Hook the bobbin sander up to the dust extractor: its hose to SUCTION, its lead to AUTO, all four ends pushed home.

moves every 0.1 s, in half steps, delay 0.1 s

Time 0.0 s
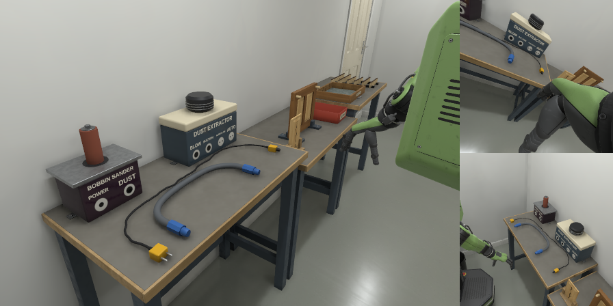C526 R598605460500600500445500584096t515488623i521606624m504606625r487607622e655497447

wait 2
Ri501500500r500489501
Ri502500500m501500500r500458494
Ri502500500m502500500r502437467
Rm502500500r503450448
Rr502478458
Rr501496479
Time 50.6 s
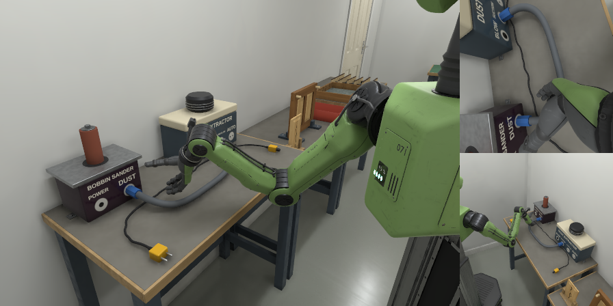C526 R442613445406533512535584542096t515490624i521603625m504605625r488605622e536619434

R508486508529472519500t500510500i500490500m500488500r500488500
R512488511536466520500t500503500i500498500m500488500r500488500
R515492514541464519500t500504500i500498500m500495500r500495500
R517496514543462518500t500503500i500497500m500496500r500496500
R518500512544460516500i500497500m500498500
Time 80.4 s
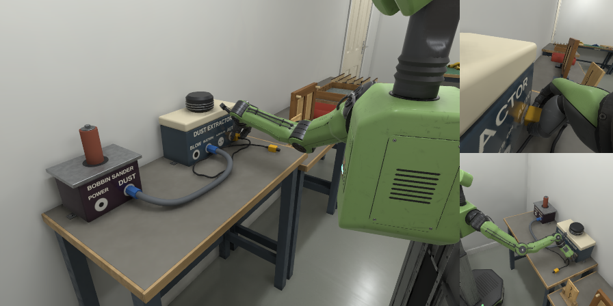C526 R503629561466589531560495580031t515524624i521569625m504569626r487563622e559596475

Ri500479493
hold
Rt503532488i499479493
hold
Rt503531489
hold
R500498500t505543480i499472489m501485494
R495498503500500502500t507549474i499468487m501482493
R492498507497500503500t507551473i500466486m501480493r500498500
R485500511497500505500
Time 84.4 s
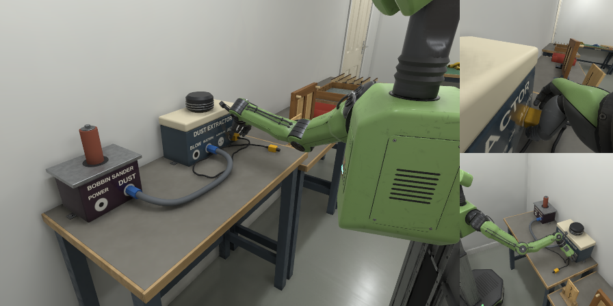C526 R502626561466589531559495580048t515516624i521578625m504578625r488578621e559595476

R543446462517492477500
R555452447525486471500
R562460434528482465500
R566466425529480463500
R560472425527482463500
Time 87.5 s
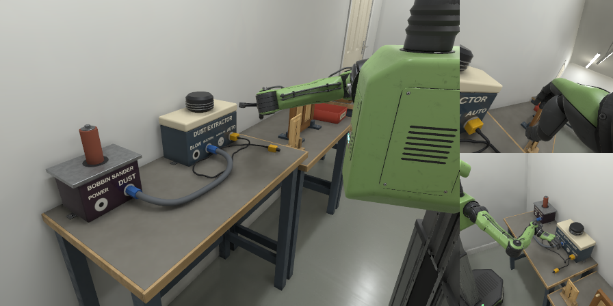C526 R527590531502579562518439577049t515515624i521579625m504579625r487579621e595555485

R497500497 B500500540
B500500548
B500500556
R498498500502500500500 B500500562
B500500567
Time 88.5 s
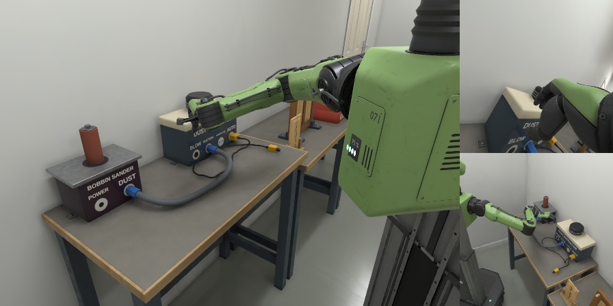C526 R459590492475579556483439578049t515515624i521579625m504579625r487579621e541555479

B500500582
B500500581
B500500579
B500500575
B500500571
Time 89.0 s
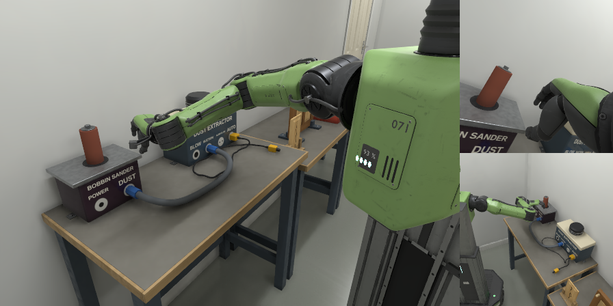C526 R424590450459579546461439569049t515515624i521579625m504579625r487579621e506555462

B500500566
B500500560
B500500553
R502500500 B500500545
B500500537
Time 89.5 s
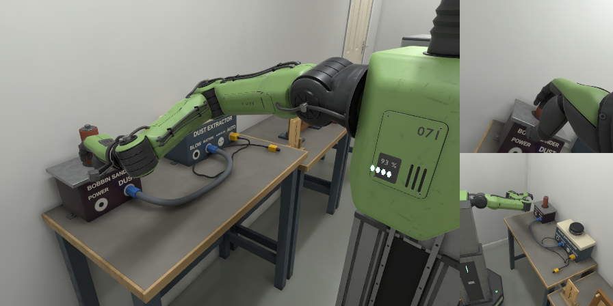C526 R407590410449579535445439558049t515515624i521579625m504579625r487579621e484555441

B500500528
B500500520
R500500502 B500500510
B499500503
B494500500
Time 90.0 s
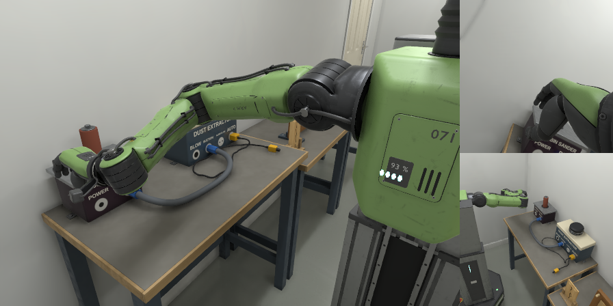C526 R403590393446579530440439552049t515515624i521579625m504579625r487579621e476554432

B488500500
B481500501
B475500502
B469500503
B464500504
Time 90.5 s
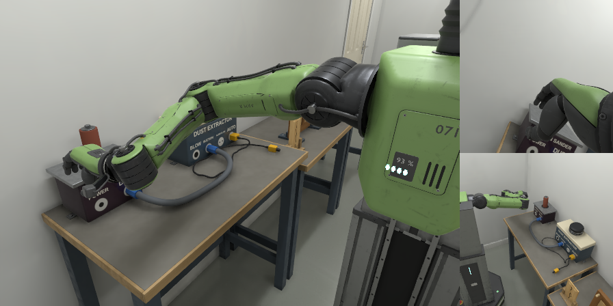C526 R408590398446579530440439552049t515515624i521579625m504579625r487579621e481554437

B458500505
B452500505
B448500506
B443500506
B439499506
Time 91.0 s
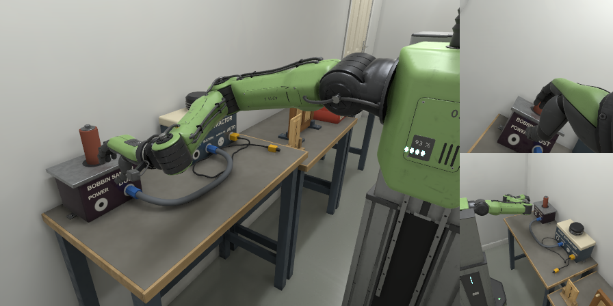C526 R424590413446579529439439551049t515515624i521579625m504579625r487579621e496554452

B436499506
B434499506
B431500505
B429500506
B427499507
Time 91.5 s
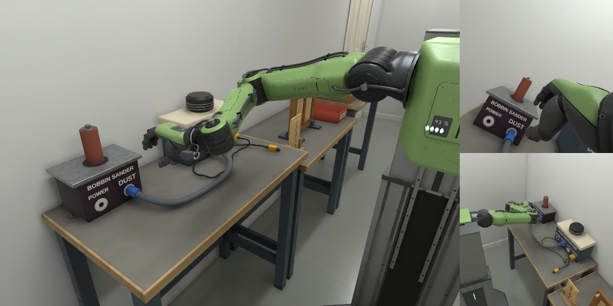C526 R447590434445579528438439550049t515515624i521579625m504579625r487579621e518554476

B426499508
B426499506
B426500505
B427500506
B429499507
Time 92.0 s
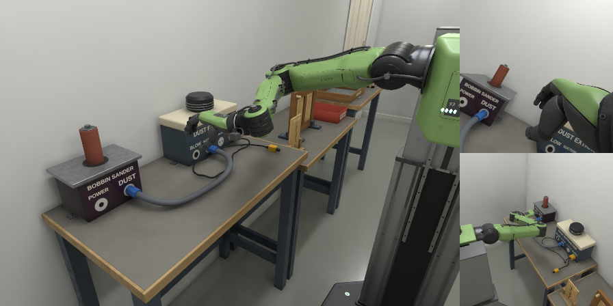C526 R472590460444579527437439548049t515515624i521579625m504579625r487579621e542554503

B431499508
B434500506
R500500500 B437500505
B440500506
B443500506
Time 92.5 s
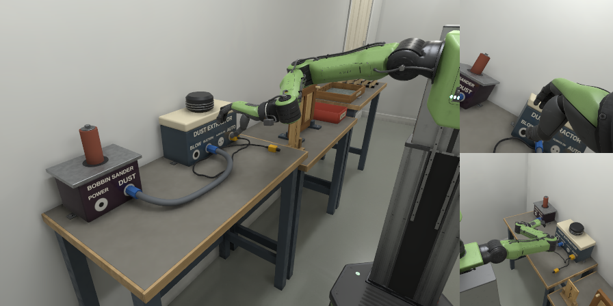C526 R495590484443579525436439546049t515515624i521579625m504579625r487579621e564554529

B448500505
B454500505
B459500505
B464500504
B469500503
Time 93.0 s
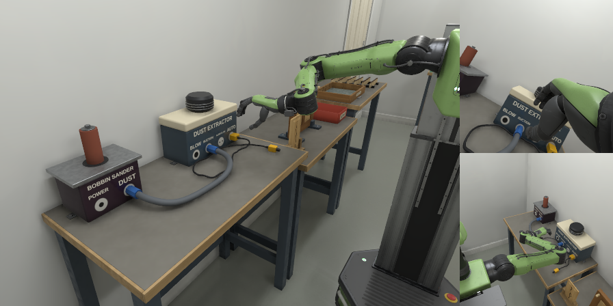C526 R512590502443579524435439545049t515515624i521579625m504579625r487579621e580554548

B476500502
B482500502
B488500501
hold
hold
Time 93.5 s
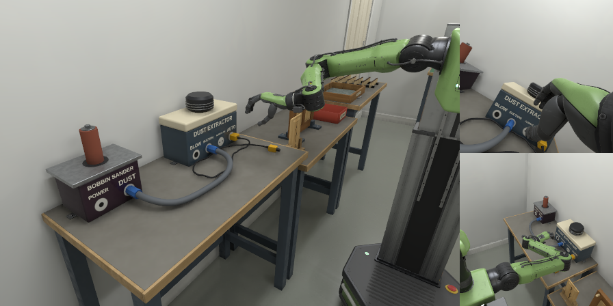C526 R519590510443579524435439545049t515515624i521579625m504579625r487579621e587554557

hold
hold
hold
R488512497500492498500
R471528492501484496500
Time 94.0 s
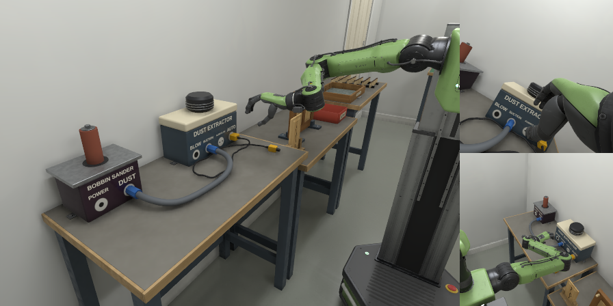C526 R519590510443579524435439545049t515515624i521579625m504579625r487579621e587554557

R455540490501476494500
R445548488499468494500
R441554487498462491500
R441556489497458487500
R444552494497458487500
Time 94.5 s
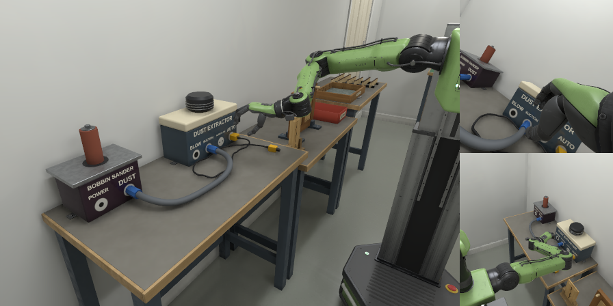C526 R507601508443582510422443527049t515515624i521579625m504579625r487579621e587550558

R449546497497458485500
R459538501498458483500
R466532507496460483500
R475526511496460481500
R484520515496460481500
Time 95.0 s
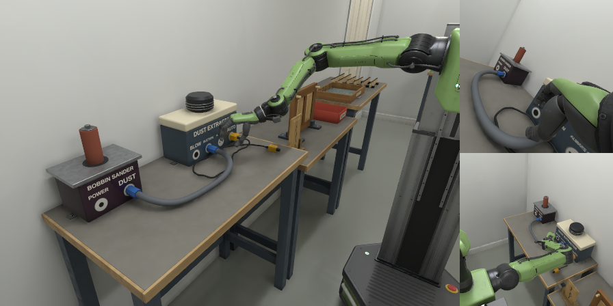C526 R495613507456589488410456496049t515515624i521579625m504579625r487579621e585544557

R493514521496460481500
R505510526497460479500
R517506533495462476500
R530504539495462476500
R543502546497460477500
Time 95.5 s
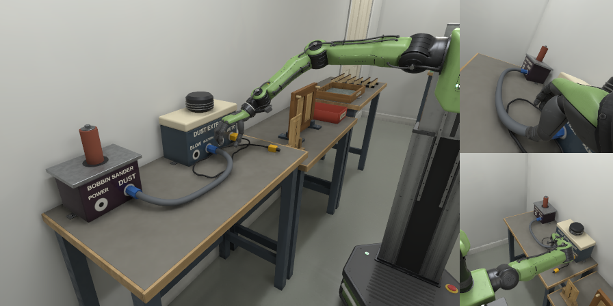C526 R495617513482594473411472464049t515515624i521579625m504579625r487579621e584541556

R554500553497458475500
R569500560497458475500
R582500565495458474500
R591502569495460474500
R595504572497462477500
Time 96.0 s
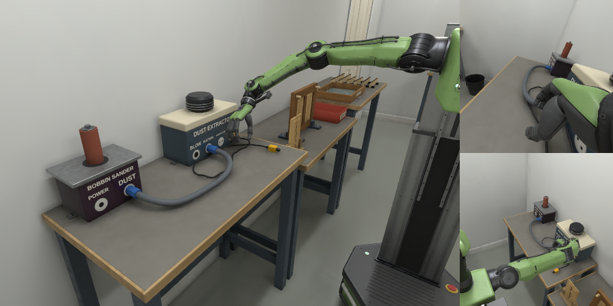C526 R512617528514594469426489433049t515515624i521579625m504579625r487579621e584542557

R590510567496468481500
R580512557498476483500
R564514543499482487500
R546512531498488491500
R525508516
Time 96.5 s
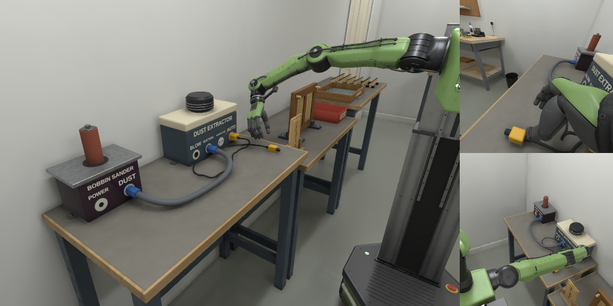C526 R534620544536589473445497417049t515515624i521579625m504579625r487579621e588545561

R509504504
R502500498
hold
hold
hold
R507520495502500502500t500501500r500495500
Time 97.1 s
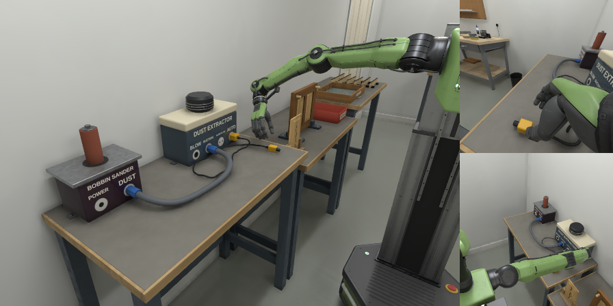C526 R538621546539588473447497415049t515515624i521579625m504579625r487579621e589546562

R512540490503500505500t501509500i500495500m500497500
R514548491505500507500t500503500i500497500r500497500
R514544493505500507500t501507500i500496500r500499500
R514538493505502505500t501518496i500490498m500494498
R510532494503502505500t500502500i500498500m500499500r500496500
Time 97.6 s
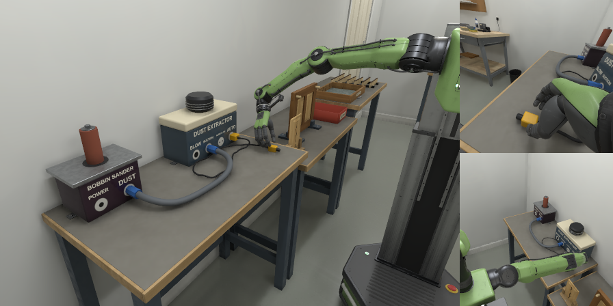C526 R541631544535590475447498415038t515522624i521574625m504576625r487575621e590548563

R507522495503500505500t500508498i500494499m500496499
R505516497501500504500t500505499i500495500m500496500r500494500
R502508498502500502500t501509498i500494499r500499500
Rt500508498i500494499m500496500r500496500
Rt500509498i500493499m500496500r500496500
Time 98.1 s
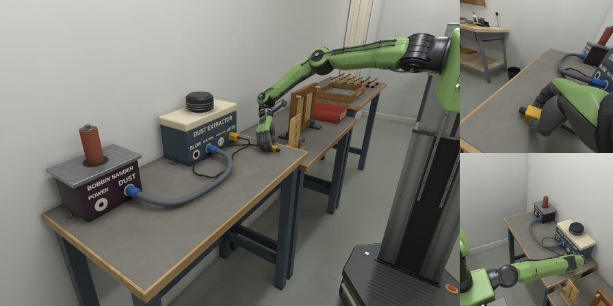C526 R542636544532592477446498416023t516531622i521568625m504570624r487570621e592549565

Rt500510497i500491498
Rt501512497
Rt501514496i499489497m501496499
Rt501515495m501495498
Rt501516495i499488497r500499501
Rt501517495i500487497m500494499
Rt501519494
R502500498t502520493i499485496m500493498r500499500
R505486497497494495500t502522492i499484495m500492497r500498500
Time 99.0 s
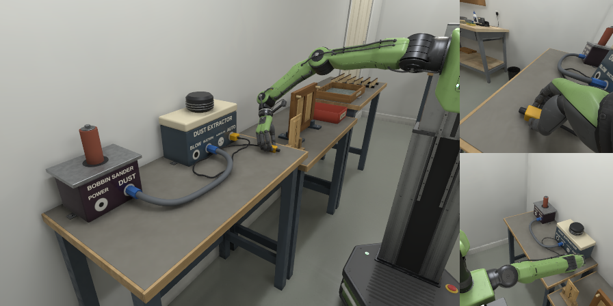C526 R542636544532592477447497416021t516532623i521567625m504568625r488565622e591549564

R510470492492488490500
R528466477487480487500t502524491i499483495r500497500
R550472460483474484500t502525490i499482494m500491497
R568486443482472480500t502527489i499481494
R582498434480476477500
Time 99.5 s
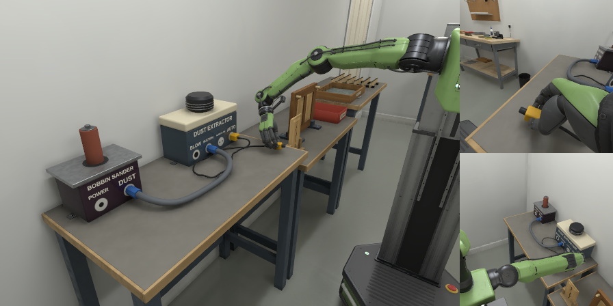C526 R548630539543587474458494409020t515532623i520567625m504567625r488562622e590547563

R588502434481482473500
R592502438484488470500
R587498448487494468500
R577496456490498469500
R560496468493500476500
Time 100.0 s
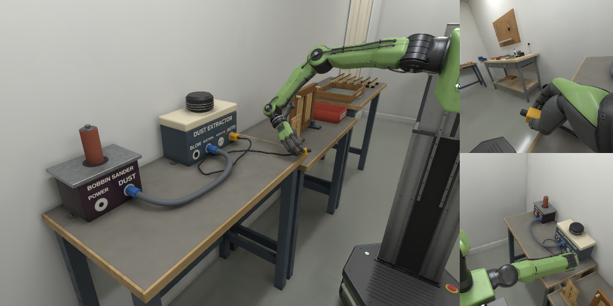C526 R571629522566568470470488406020t515532623i520567625m503567625r487562622e591547564

R546496477494502480500
R525498489
R509498496
hold
hold
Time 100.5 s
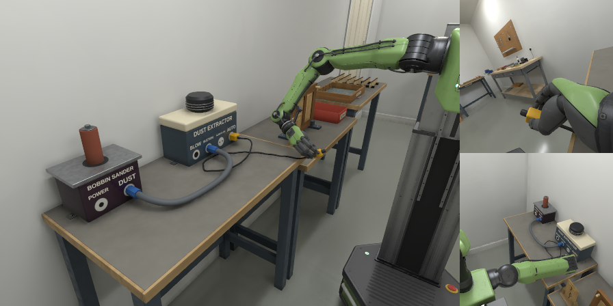C526 R582628516575557466467488406020t515532623i520567625m503567625r487562622e593549566

hold
hold
B503500500
B509500499
B516500498
R498500498500500498500 B523500496
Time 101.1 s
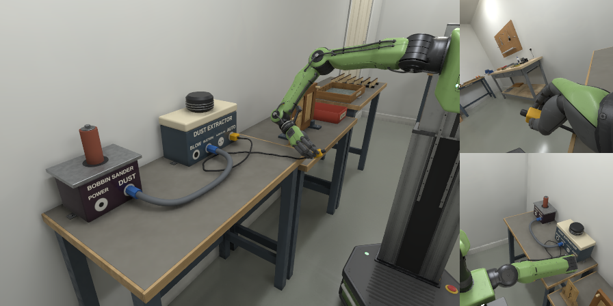C526 R581628515575557466467488406020t515532623i520567625m503567625r487562622e592549564

R498500498 B529500495
B535500494
B541500493
B546500492
B551499491
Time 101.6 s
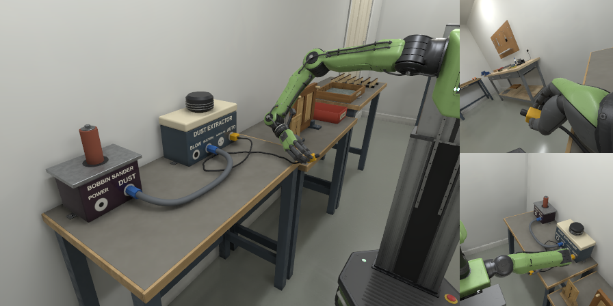C526 R571628504575556465465488407020t515532623i520567625m503567625r487562622e583549553

B555499491
B560499492
B563500492
B566499491
B569499489
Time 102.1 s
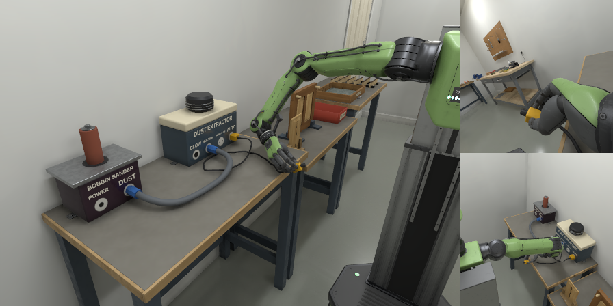C526 R552628484574556463462488408020t516532623i520567625m503567625r487561622e566549533

Rr500502500 B571499489
B573499490
B574499490
Ri501481494r500499500 B573499490
B573499490
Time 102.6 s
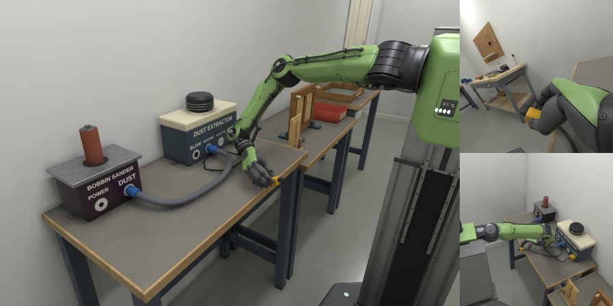C526 R528628460572556460458488410020t516532623i520567625m503566625r487563622e543549508

B572499489
B571499490
B568499490
B565500491
B562500491
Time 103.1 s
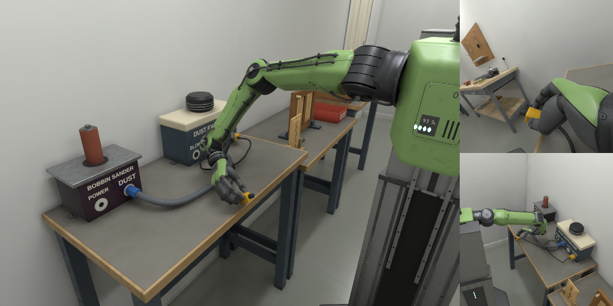C526 R503628437570556457455488412020t516532623i521567625m504566625r487561622e520549484

B559500491
B555499490
B549500492
B544500494
B539500495
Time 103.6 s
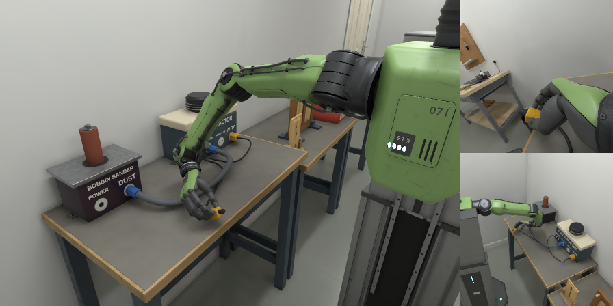C526 R482628419569556454452488413020t516532623i521567625m504566625r487561622e501549466

B533500494
B527500495
B520500496
B514500497
B507500499
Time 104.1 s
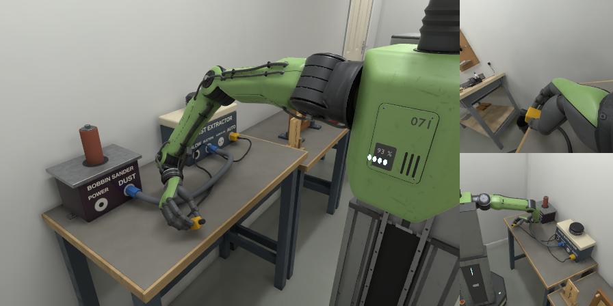C526 R470628409568556453451488414020t516532623i522567625m504566625r487561622e490549456

hold
hold
hold
hold
hold
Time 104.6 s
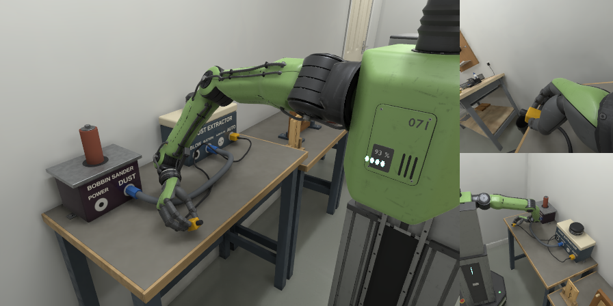C526 R469628409568556453450488414020t516532623i522567625m504567625r487561622e489549455

hold
R500490500e500490500
R500472500e500474500
R500456498e498460500
R502448498e498454500
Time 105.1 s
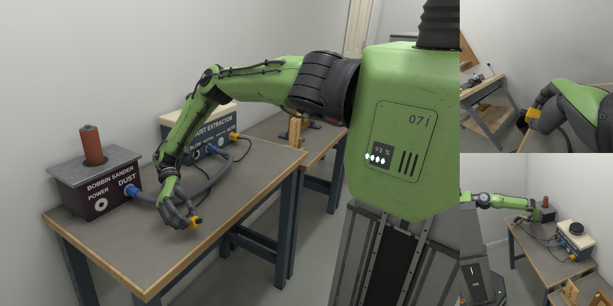C526 R469625409568556453450488414020t516532623i522567625m504567625r487561622e489547455

R504446499t500527489e498454500
R502450500e500456500
R502462500e502458500
R502480500e502476500
hold
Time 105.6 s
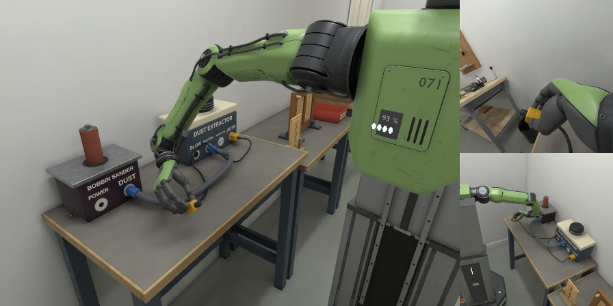C526 R469613409568556453451488414020t515532623i522566625m504567625r487561622e488534455

hold
hold
hold
R483508492508508502500
R465518484514516503500
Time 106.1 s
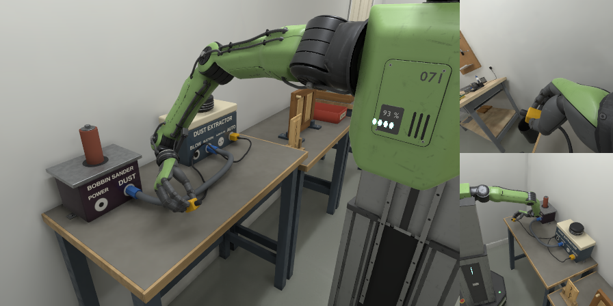C526 R469612409568556453451488414020t515532623i522566625m504567625r487561622e489533455

R446526478520526502500t503527489m501491497
R432532475524534503500
R420534472528542504500
R414534471528548504500
R414532471525552506500
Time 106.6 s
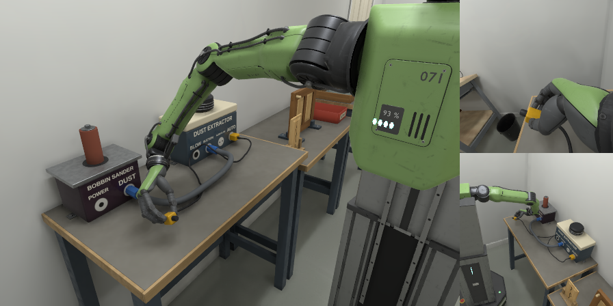C526 R453620403554567449430503429020t515532623i522566625m504567625r487561622e488534454

R418528474523554507500
R421522478521556509500
R428516484519556508500
R439512490516556510500
R448510497514556511500
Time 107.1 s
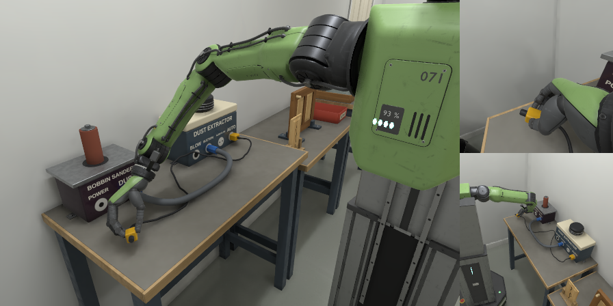C526 R430627397524580445404509472020t515532623i522566625m505567625r487561622e487535453

R456506503510558512500
R463502508508558512500
R470500514506558511500
R478500518504558511500
R485500521504558509500
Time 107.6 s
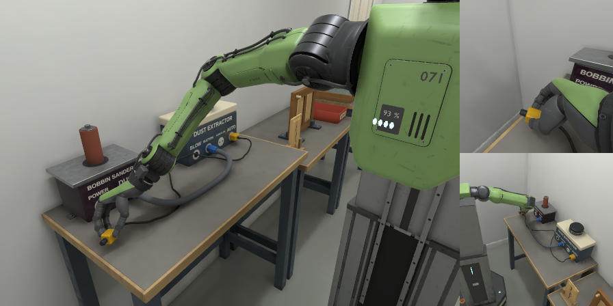C526 R417628398487585449403500526020t515532623i522566625m505567625r487561622e491542454

R489500524503558507500t504527489
R490500525501558506500
R492502525502558502500
R495502523502558500500
R496500526500558498500
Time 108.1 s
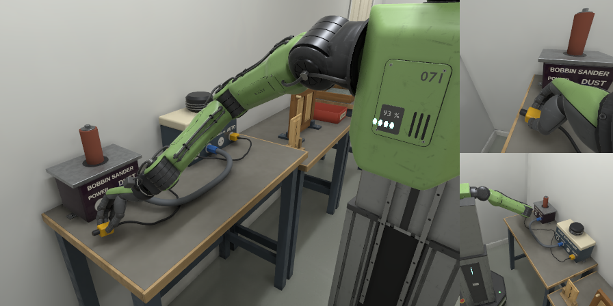C526 R413629405458584466431495572020t516531623i522566625m505567625r487561622e499559451

R496498526500558498500
R496496526499558496500
R494496525499558496500
R495498523499558494500
R493498523500558492500
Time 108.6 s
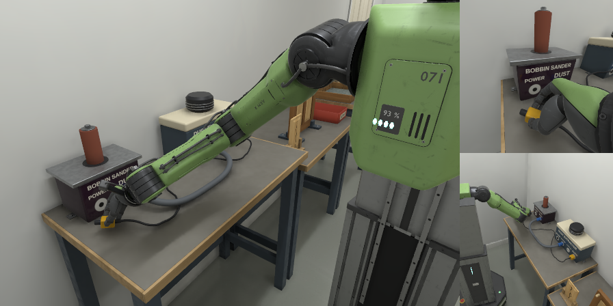C526 R412629413449585492478496597020t516531623i522566625m505567625r487561622e498574438

R493498523498556491500
R491498523498556491500
R490498525498556491500
R491498523498552491500
R492498519497546493500
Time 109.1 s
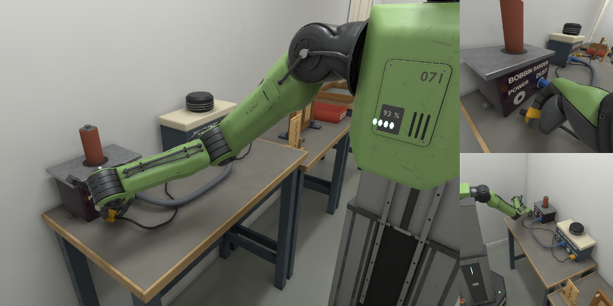C526 R410629420458589515530498595020t516531623i522566625m505567625r487561622e488579421

R495498513497536495500
R497498512497526495500
R498498508498514498500
R502498502
hold
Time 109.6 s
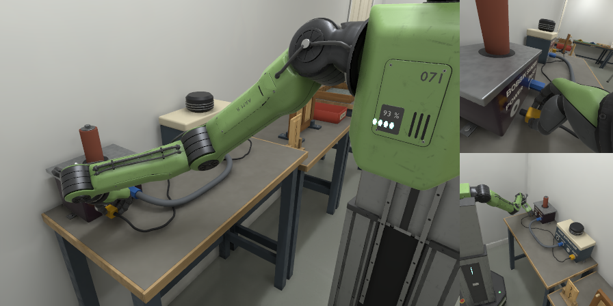C526 R409629424468592524557498582020t516531623i522566625m505567625r487561622e479576411

R502500500500500500500
hold
hold
hold
hold
R493494505500504502500
